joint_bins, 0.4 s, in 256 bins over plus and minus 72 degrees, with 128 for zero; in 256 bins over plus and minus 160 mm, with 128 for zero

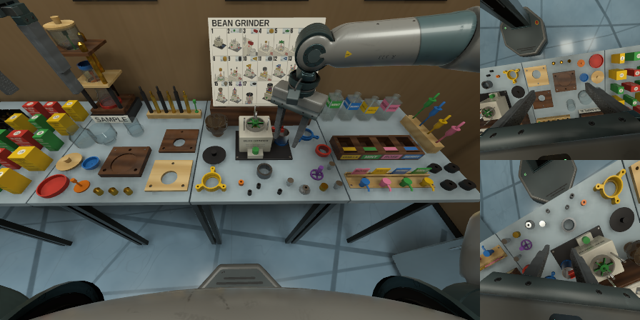R joints 108 37 -102 117 -79 82 -66, 526 -153 146, 0 1 -100, 60 80 1, 54. L joints 130 64 -99 107 -64 111 -134, 478 408 351, 0 0 -100, 0 100 0, 128. Torso joints 676. Base. Camera 130 0 544, 61 -1 -79, -1 -100 0

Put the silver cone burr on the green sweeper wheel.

123 144 121 152 115 124 129 108 128 128 128 128 128 128 128 255 128 128 128 128
